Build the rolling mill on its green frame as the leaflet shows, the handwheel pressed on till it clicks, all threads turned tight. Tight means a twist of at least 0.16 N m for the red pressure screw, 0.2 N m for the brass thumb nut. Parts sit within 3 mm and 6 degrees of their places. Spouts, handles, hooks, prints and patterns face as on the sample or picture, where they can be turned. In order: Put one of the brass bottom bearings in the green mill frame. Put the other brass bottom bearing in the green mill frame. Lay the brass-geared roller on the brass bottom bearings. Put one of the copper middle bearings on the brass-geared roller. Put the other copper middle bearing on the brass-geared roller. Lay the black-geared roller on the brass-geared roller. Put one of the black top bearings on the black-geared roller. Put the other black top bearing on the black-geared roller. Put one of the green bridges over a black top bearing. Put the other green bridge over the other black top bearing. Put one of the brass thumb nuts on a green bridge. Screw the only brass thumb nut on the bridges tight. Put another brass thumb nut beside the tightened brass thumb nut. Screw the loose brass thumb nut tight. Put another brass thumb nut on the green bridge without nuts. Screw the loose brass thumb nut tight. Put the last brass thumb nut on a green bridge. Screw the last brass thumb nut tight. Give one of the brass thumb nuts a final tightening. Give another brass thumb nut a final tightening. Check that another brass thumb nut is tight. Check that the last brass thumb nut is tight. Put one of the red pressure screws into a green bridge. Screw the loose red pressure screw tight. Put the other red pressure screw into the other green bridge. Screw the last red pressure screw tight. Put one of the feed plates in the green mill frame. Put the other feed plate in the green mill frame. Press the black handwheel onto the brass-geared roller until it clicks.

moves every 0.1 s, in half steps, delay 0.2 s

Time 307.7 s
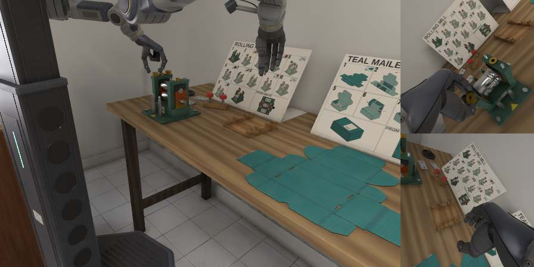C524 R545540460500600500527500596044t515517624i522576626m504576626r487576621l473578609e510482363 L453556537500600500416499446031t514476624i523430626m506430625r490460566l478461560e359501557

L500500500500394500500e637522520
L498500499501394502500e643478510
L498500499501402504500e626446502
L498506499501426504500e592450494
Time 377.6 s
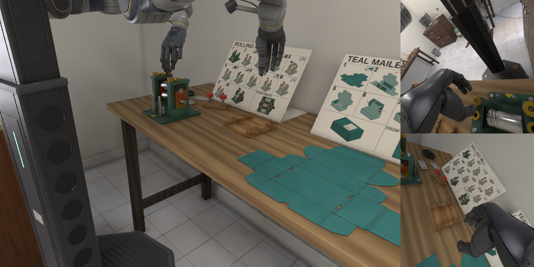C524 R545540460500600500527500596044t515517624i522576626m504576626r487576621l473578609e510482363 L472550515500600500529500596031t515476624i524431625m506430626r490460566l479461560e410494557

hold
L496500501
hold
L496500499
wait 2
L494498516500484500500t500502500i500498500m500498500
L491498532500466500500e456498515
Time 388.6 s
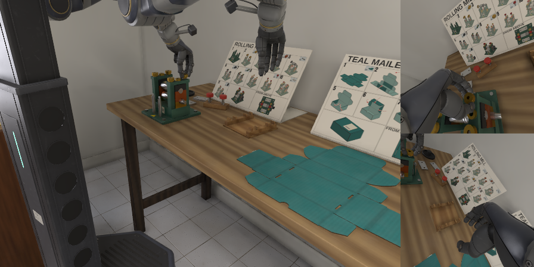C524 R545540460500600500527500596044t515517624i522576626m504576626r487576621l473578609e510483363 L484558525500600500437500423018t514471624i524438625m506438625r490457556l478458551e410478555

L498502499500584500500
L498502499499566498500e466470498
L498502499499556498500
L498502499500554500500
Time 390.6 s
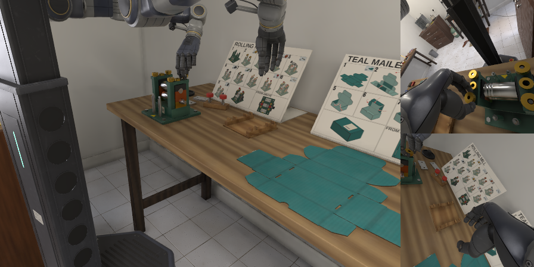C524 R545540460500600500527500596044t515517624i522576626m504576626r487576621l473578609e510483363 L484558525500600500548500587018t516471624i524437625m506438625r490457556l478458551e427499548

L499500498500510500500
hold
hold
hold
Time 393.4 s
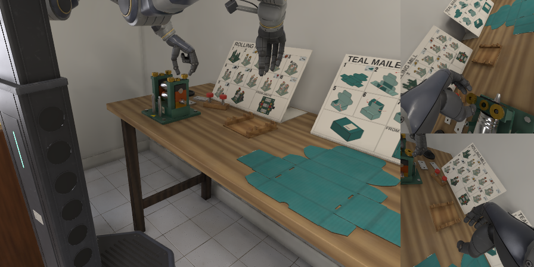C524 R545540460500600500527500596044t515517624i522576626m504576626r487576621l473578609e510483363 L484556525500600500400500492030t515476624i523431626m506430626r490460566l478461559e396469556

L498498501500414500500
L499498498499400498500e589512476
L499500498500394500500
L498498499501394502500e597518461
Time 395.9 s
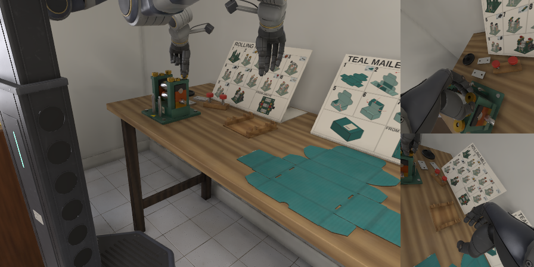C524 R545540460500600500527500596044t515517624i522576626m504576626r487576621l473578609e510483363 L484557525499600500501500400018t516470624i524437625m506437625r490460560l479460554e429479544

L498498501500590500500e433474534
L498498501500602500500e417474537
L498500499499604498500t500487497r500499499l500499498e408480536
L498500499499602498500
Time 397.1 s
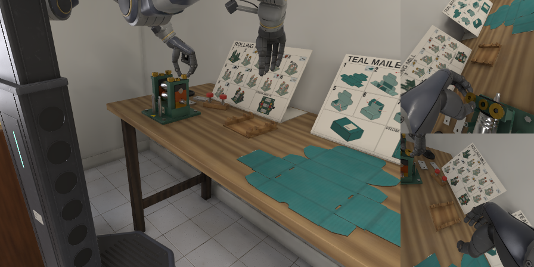C524 R545540460500600500527500596044t515517624i522576626m504576626r487576621l473578609e510483363 L484557525499600500401499512018t516470624i524437625m506437625r490458556l478459551e394470556

L498498499499550498500
L498498499500558500500
L499498496502570499500e512574507
L497498497502580499500
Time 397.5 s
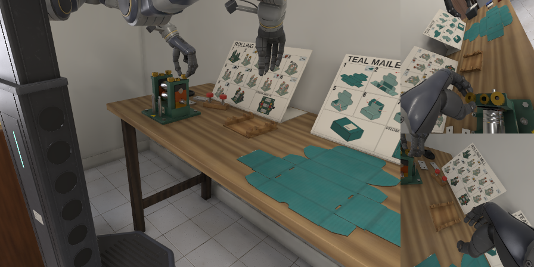C524 R545540460500600500527500596044t515517624i522576626m504576626r487576621l473578609e510483363 L484557525500600499413500549018t516470624i524437625m506437625r490458556l478459551e390488561

L498498499500592500500e560550493
L498500499500600500500
L498498499501604498500t499487496r500499500e591520475
L498498499502604499500
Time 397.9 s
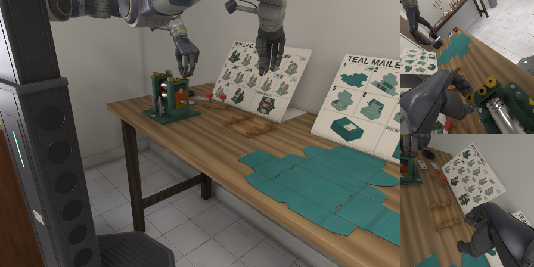C524 R545540460500600500527500596044t515517624i522576626m504576626r487576621l473578609e509483363 L484557525500600500462500592018t516471624i524438625m506438625r490458556l478459551e402500559

L497500497502604499500e608492457
L498498499502602499500
L498498499502588499500m500504499
L498498499502568501500e561488461
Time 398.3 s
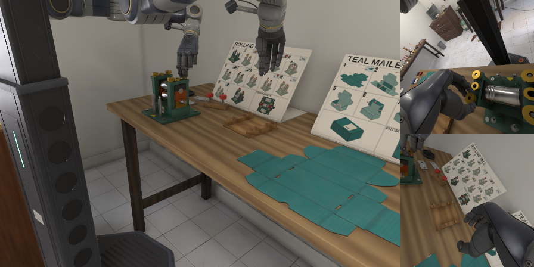C524 R545540460500600500527500596044t515517624i522576626m504576626r487576621l473578609e510483363 L484557525501600499538501593018t516471624i524438625m506438625r490457556l478459551e422500551

L498498499502538501500
hold
L498498499502502499500
hold
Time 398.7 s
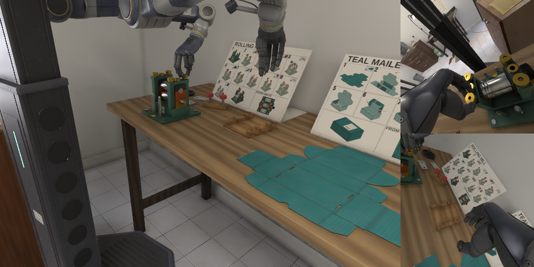C524 R545540460500600500527500596044t515517624i522576626m504576626r487576621l473578609e509483363 L484557525500600499565501576018t516471624i524438625m506438625r490457556l478459551e430498546

hold
Le499510498
Le500518500
Lt498486496i498506498e498520499
L498494499504498499500t499494498i499503499m500502499
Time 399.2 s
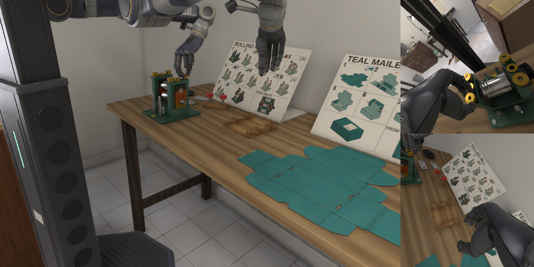C524 R545540460500600500527500596044t515517624i522576626m504576626r487576621l473578609e509483363 L484557525500600498565501576018t516471624i524438625m506438625r490457556l478459551e430500546

L498492499504494499500t500501500i501500500m500499500
L498488499502484499500t500502500i500499500m500498500
L498488501502472499500t500502500i500497500m500497500
L496494501502446499500t500504500i500496500m500496500e460498528
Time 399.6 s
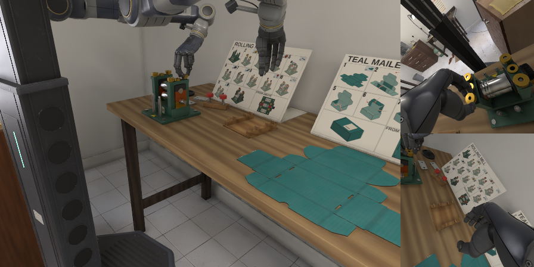C524 R545540460500600500527500596044t515517624i522576626m504576626r487576621l473578609e509483363 L484557524500600499562501578020t515473624i525437625m506437625r490457556l478459551e428502547

L497498503502416499500t500503500i500494500m500494500r500501502l500500503
L495500504500398500500r500502506l500501503
L496498501499394498500r500502506l501502506
L496498499499392498500r500500502l500501503
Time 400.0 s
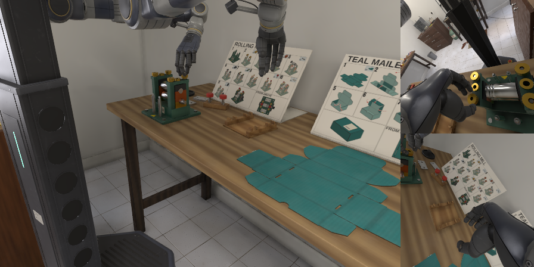C524 R545540460500600500527500596044t515517624i522576626m504576626r487576621l473578609e509484363 L484555525500600500519500598029t515476624i524432625m506432625r490458558l478459552e415504555

L498500499500392500500r500500502l500500503e403498525
L498500499500396500500r500500502l500500502
L498498499501404498500
Re502500499 L498498499501412498500r500500502l501500501e456426507
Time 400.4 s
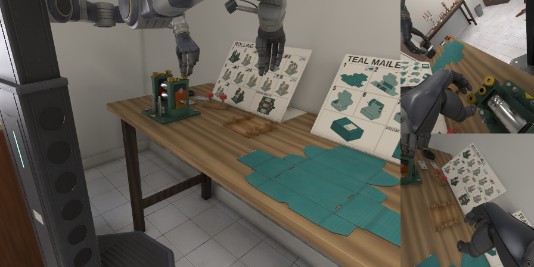C524 R545540460500600500527500596044t515517624i522576626m504576626r487576621l473578609e509484363 L484555525499600500450500587031t515476624i524430625m506430625r490459562l478460556e398505560

L498500499499426498500r500500502l501500501e483388499
L498500501499436498500
L498498499498440501500l500501501e516416485
L497498497498440501500
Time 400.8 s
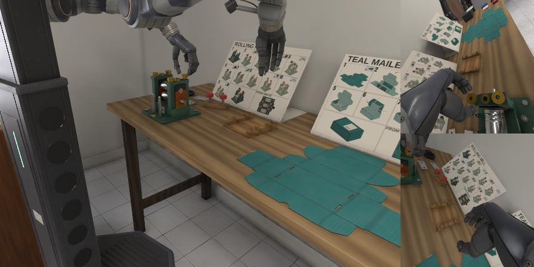C524 R545540460500600500527500596044t515517624i522576626m504576626r487576621l473578609e510483363 L484556525500600501405500533031t515476624i524430625m506430625r490459565l479460559e389485560

L498500499500440500500
L498498499499440498500
L498498501499436498500
L500498500499420498500e558506491
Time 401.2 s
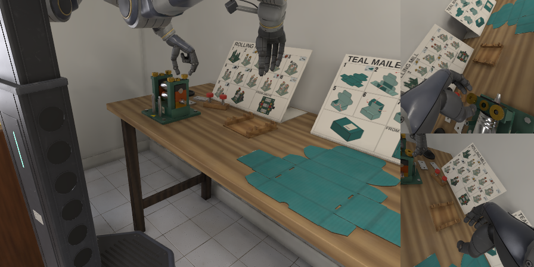C524 R545540460500600500527500596044t515517624i522576626m504576626r487576621l473578609e510483363 L484556525499600500401499489031t515476624i524430625m506430625r490459566l478461559e394475558

L500498500500406500500
L500498500500396500500e596508473
L499500498500392500500
L498500499500392500500e596516459
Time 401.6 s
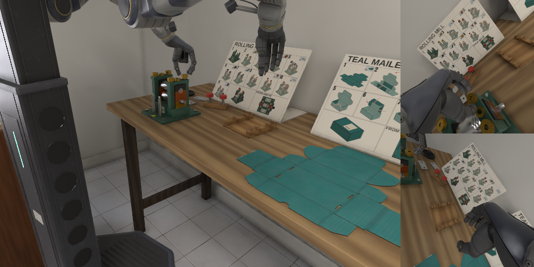C524 R545540460500600500527500596044t515517624i522576626m504576626r487576621l473578609e510483363 L484555525500600500420500440031t515476624i524430625m506430625r490459566l478461559e405477556

L496500499501398502500
L496506499501422502500
L495512497501452502500
L496510499500476500500
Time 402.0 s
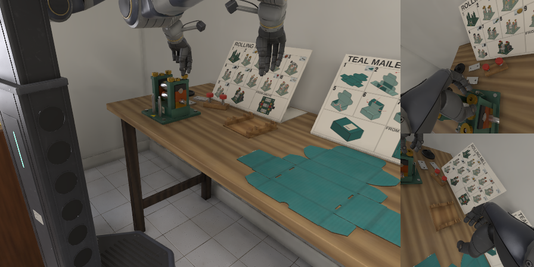C524 R545540460500600500527500596044t515517624i522576626m504576626r487576621l473578609e510483363 L484555525501600500493500400031t515476624i524430625m506430625r490459566l478461559e427482546

hold
hold
hold
L498498499t500497500i500504500m500504500
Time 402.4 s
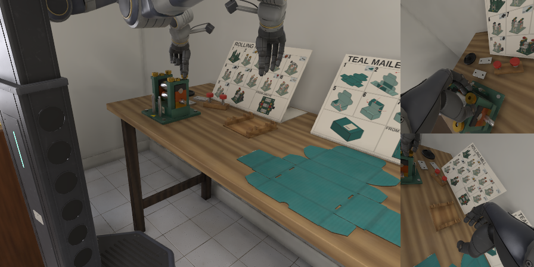C524 R545540460500600500527500596044t515517624i522576626m504576626r487576621l473578609e510483363 L484557525500600500510500400031t515476624i524430625m506430625r490459566l478461559e429484545

Lt500496500i500505500m500505500
Li500505500m500505500
Lt500497500i500505500m500505500
Lt500497500i500505500m500505500
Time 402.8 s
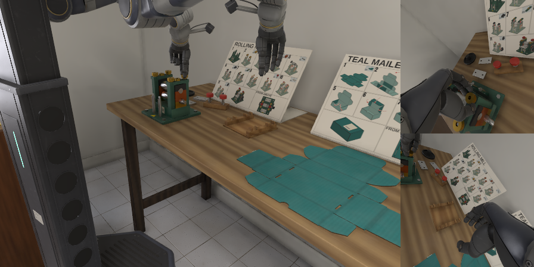C524 R545540460500600500527500596044t515517624i522576626m504576626r487576621l473578609e510483363 L484557525500600500509500400023t515473624i524435625m506435625r490459566l478461559e429484545

Lt500501501i499501500m500501500
Lt500496499i499503499m500502499
Lt500489497i499505498m500504497r500500497l501499498
Lt501486496i499507498m500506497
L498500499500504500500r500500497l501499497e499490498
L498500499498510501500t501487497i499508498m500507498r500500497e494488502
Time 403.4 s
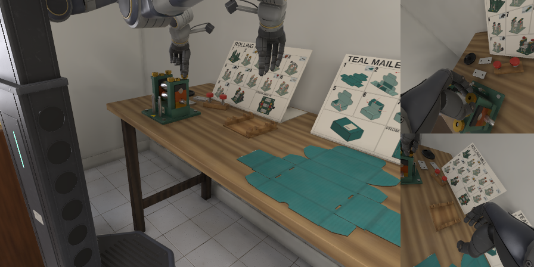C524 R545540460500600500527500596044t515517624i522576626m504576626r487576621l473578609e510483363 L484557525500600500509500400019t516471624i524437625m506437625r490459563l479460558e429484545

L498498499498522501500l500500498
L498498499500536500500r500500497l500500498
L498500499500564500500l500500498
L498500499500590500500r500499497l500499498e433478534
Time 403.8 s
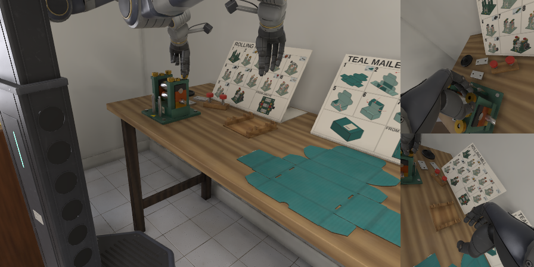C524 R545540460500600500527500596044t515517624i522576626m504576626r487576621l473578609e510483363 L484557525500600500493500400018t516470624i525437626m506437625r490459560l479460555e426482546

L498500499499600498500
L498500499499602498500t501487496r500499498l500499498e404482537
L498500499500604500500
L498500499500600500500e411488522
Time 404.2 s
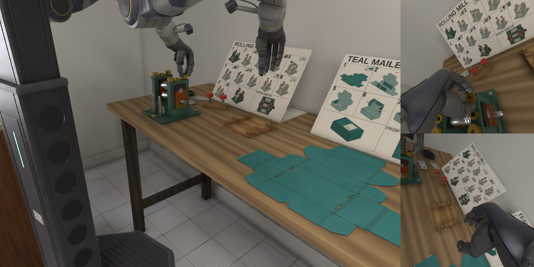C524 R545540460500600500527500596044t515517624i522576626m504576626r487576621l473578609e510484363 L484557525500600500429500430018t515471624i524438626m506437625r490459558l478459553e409477554

L497500497498584499500r500499499l500499499e441476505
L498500499498564499500
L498500499498556501500e477484499
L498500499500554500500
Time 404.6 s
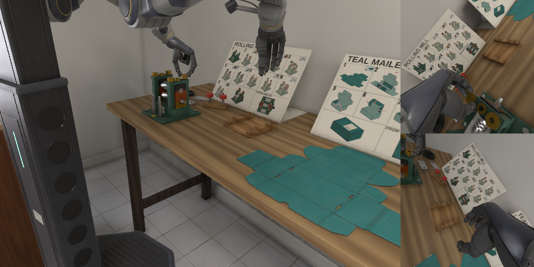C524 R545540460500600500527500596044t515517624i522576626m504576626r487576621l473578609e510484363 L484557525500600500402500481018t515470624i525437626m506437625r490458557l478458551e397474557

L498500499499554498500e482524510
L498500499499554498500
L498500499500554500500
L498500499500558500500e494584516
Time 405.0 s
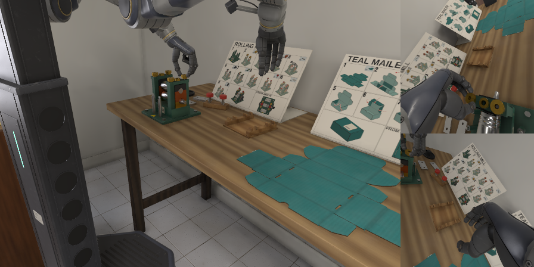C524 R545540460500600500527500596044t515517624i522576626m504576626r487576621l473578609e510484363 L484557525500600500403500526018t515471624i524438626m506437625r490458556l478458551e391478559

L498500499500568500500
L498500499501578498500e528574504
L498500499501588498500
L498500499500598500500e573538487
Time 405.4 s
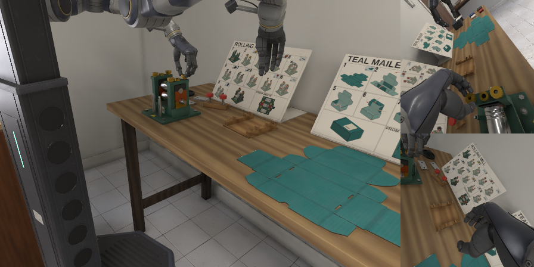C524 R545540460500600500527500596044t515517624i522576626m504576626r487576621l473578609e510483363 L484557525499600500422500563018t515471624i524438626m506438625r490458556l478458551e391492561

L498500499500604500500
L498498499502604499500e604506469
L498498499502604499500
L498498499502604499500e600490451
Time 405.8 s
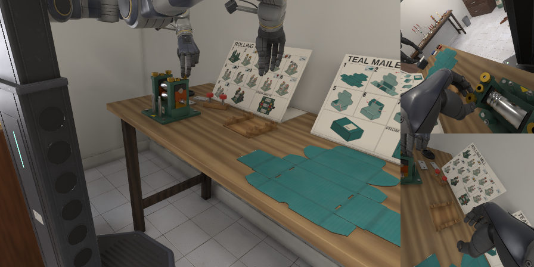C524 R545540460500600500527500596044t515517624i522576626m504576626r487576621l473578609e509484363 L484557525500600499495501600018t516471624i524438626m506438625r490458556l478458551e411501556

L498498499502592499500
L498500499502574499500
L498500499502546501500
L498498499502520501500
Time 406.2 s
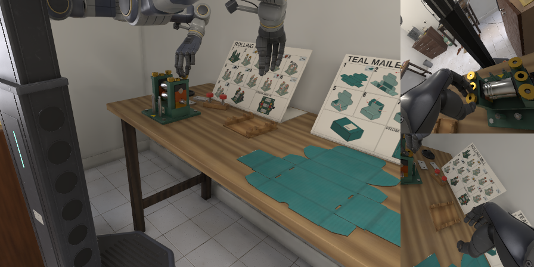C524 R545540460500600500527500596044t515517624i522576626m504576626r487576621l473578609e510483363 L484557525500600499558501581018t517471624i525438626m506439625r490458556l478458551e428500547

Le509488495
hold
hold
Lt499486496m500504499r499499499
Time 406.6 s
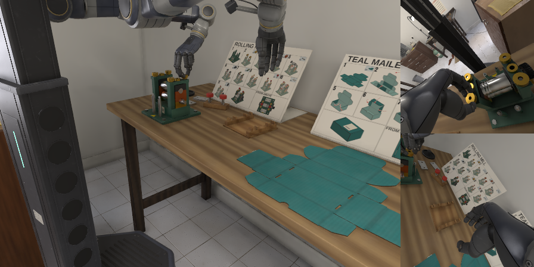C524 R545540460500600500527500596044t515517624i522576626m504576626r487576621l473578609e509484363 L484557525500600499565501576018t517472624i525438626m506439625r490458556l478458551e430499546

Le498510499
Le498522499
hold
L498498499502498499500t499491498i499504499m500503499e498518499
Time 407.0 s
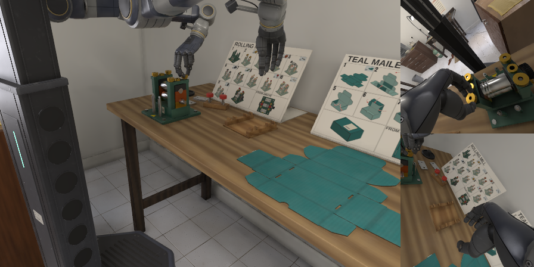C524 R545540460500600500527500596044t515517624i522576626m504576626r487576621l473578609e510483363 L484557525500600499565501576018t517471624i525438626m506439625r490457556l478458551e430501546

L498494501502494499500t500498500i500501500m500501500e494508502
L496492501502488499500t500501500i500499500m500499500e492496507
L496490501502476499500t500502500i500497500m500497500e485492513
L498492501502456499500t500504500i500496500m500496500
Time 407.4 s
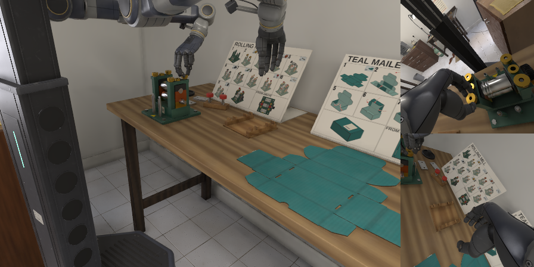C524 R545540460500600500527500596044t515517624i522576626m504576626r487576621l473578609e509483363 L484556525500600499562501579019t516472625i525437626m506438626r490457556l478458551e429502546

L496496501502424499500t500505500i500493500m500493500r500501502l500501501
L496500501499402498500t499502500r501504503l501502505
L496498501499394498500i499497500r500501505l500501503
L496498501500394500500r500501504l501502505e398516535
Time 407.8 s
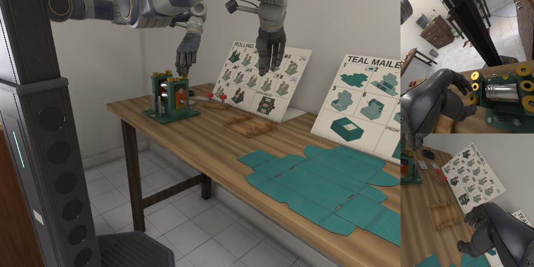C524 R545540460500600500527500596044t515517624i522576626m504576626r487576621l473578609e510483363 L484556525500600500515500599030t516477624i525431626m506432626r490459557l478459553e416505554

L498498499500394500500r500499505l501501504
L498500499499396498500e406494520
L498500499499400498500r500500503
L498498499499408498500l500500501e449424511
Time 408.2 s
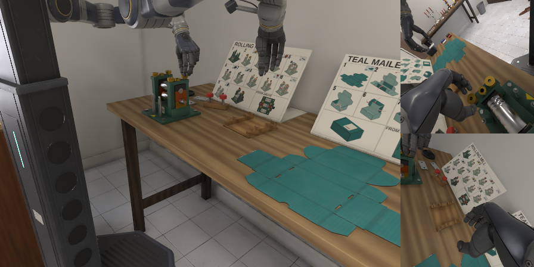C524 R545540460500600500527500596044t515517624i522576626m504576626r487576621l473578609e509484363 L484555525500600500439500579031t515476624i524430626m506430626r490459563l479461558e395506560

L498498499499422498500r500500502e478384502
L498500501500434500500r500500501e498384492
L498500499500440500500
L498498499499442498500e525414478
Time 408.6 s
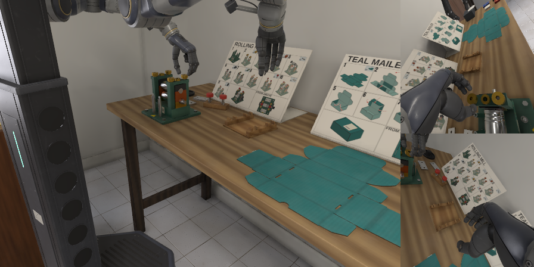C524 R545540460500600500527500596044t515517624i522576626m504576626r487576621l473578609e510483363 L484555525500600500407500536031t515476624i524430626m506430626r490459565l478461559e388492561

L498498499499444498500
L498498499498442501500
L499498498498440501500
L500498500499430498500e546502493
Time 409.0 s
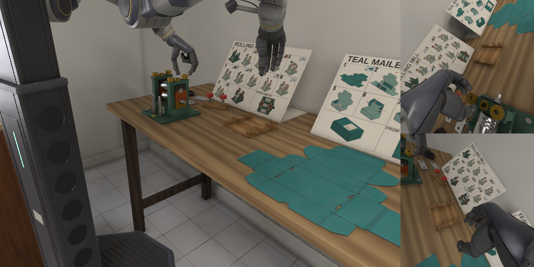C524 R545540460500600500527500596044t515517624i522576626m504576626r487576621l473578609e510484363 L484556525499600500401499488031t515476624i524430626m506430626r490459566l478461559e394473557

L498498501499412498500
L498498501500400500500e589510478
L499498498500396500500e602508465
L499500498500394500500
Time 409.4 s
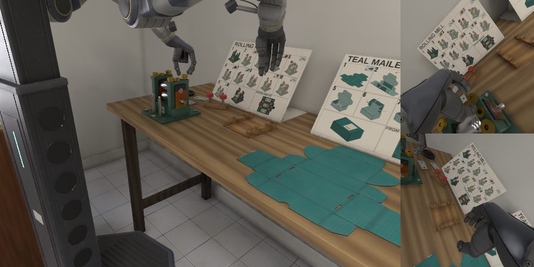C524 R545540460500600500527500596044t515517624i522576626m504576626r487576621l473578609e510483363 L484555525500600499426500432031t515476624i524430626m506430626r490459566l478461559e408474554

L498500499501392502500e592524458
L495504497501408502500
L495510497501436502500
L496512499498464501500
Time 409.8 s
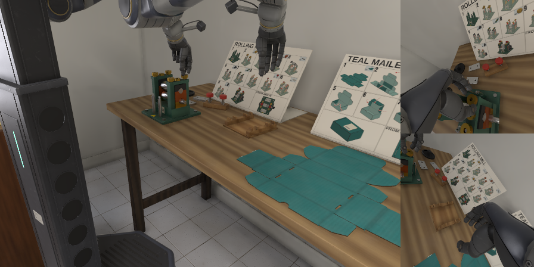C524 R545540460500600500527500596044t515517624i522576626m504576626r487576621l473578609e510483363 L484555525501600500493500400031t515476624i524430626m506430626r490459566l478461559e426479546

L496506499500486500500
hold
L496500499500500500500
hold
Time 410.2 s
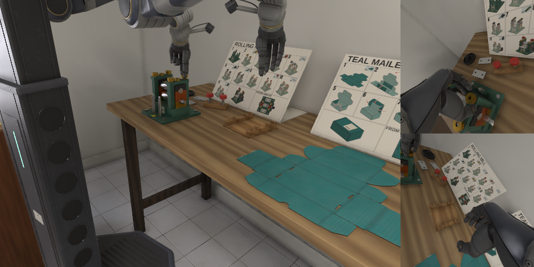C524 R545540460500600500527500596044t515517624i522576626m504576626r487576621l473578609e510483363 L484557525500600500509500400031t515476624i524430626m506430626r490459566l478461559e429481544

Lt500495500i500506500m500506500
L498498501
Lt500495500i500507500m500506500
Lt500495500i500507500m500506500
Lt500499499i500502499m500501499
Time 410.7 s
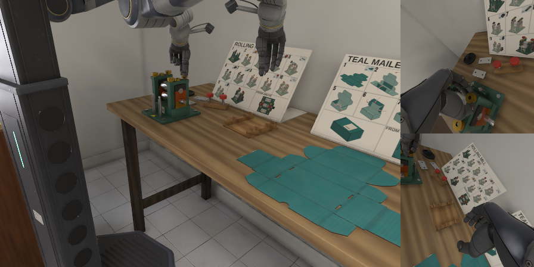C524 R545540460500600500527500596044t515517624i522576626m504576626r487576621l473578609e510483363 L484557525500600500509500400021t515472625i524436626m506436626r490459566l478461559e429482544

Lt500493498i499504498m500503498r500500499
Lt501487496i499505497m500505497r500500497l500500497
Lt501485496i499507498m500507497l501500497
L498498499500502500500r500500497
L498498499500506500500i499507498r500500497l501499498e499492498
